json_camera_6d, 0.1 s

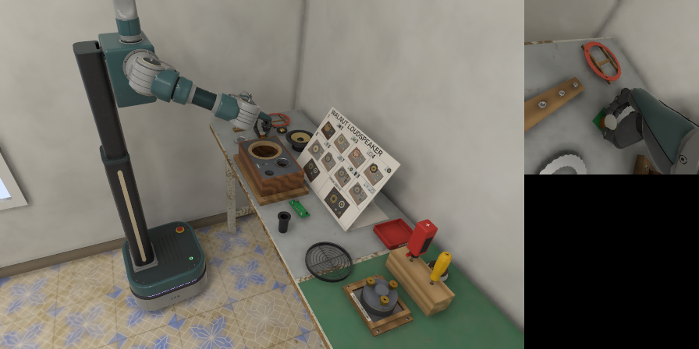R -2 -205 1673, 5 85 53, 80 -35 49, 22, tips 15 28 124, 24 64 125, 6 66 125, -10 40 60, -21 39 55. Base. Camera 898, 3 -79 -62
{"arm": {"position": [-0.002, -0.205, 1.673], "rotation": [-0.599, -0.397, 0.695, 0.799, -0.349, 0.490], "gripper": 0.022, "thumb": [0.015, 0.028, 0.124], "index": [0.024, 0.064, 0.125], "middle": [0.006, 0.066, 0.125], "ring": [-0.010, 0.040, 0.060], "little": [-0.021, 0.039, 0.055]}, "base": [0.000, 0.000, 0.000]}

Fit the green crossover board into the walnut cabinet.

{"arm": {"position": [-0.001, -0.207, 1.672], "rotation": [-0.599, -0.397, 0.695, 0.799, -0.349, 0.490], "gripper": 0.007, "thumb": [0.018, 0.057, 0.113], "index": [0.021, 0.048, 0.120], "middle": [0.006, 0.051, 0.119], "ring": [-0.010, 0.041, 0.057], "little": [-0.021, 0.039, 0.053]}, "base": [0.000, 0.000, 0.000]}
